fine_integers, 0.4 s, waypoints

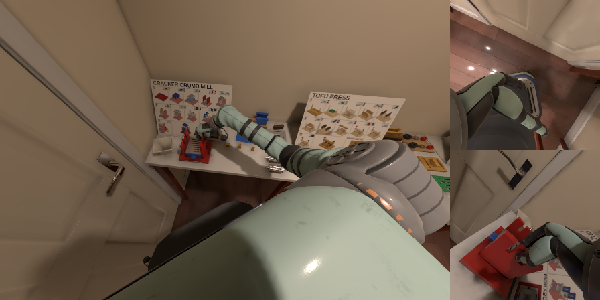R 490 -148 978, 9 11 -99, 57 81 14, 6, tips 12 30 104, 17 48 105, 3 49 105. L 160 205 618, 53 -68 -51, 27 -43 86, 81, tips 13 10 103, 18 -89 104, 3 -90 105. Base. Head -29 57. Camera 53 -34 1563, 47 -26 -84, -48 -88 0
48950,-14755,97822,9280,29382,1984,582,1189,3008,10447,1709,4810,10467,295,4890,10490,16046,20453,61777,20350,6399,4314,8060,1273,1035,10330,1779,-8907,10424,343,-8956,10524,0,0,0,-4986,9989

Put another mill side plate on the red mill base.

49146,-14424,97412,9516,29240,1864,0,1254,4131,10092,1690,4166,10219,327,4599,10326,16044,20475,61772,20352,6402,4311,8060,1268,1031,10332,1784,-8904,10426,342,-8953,10525,-2,1,2,-4985,9986
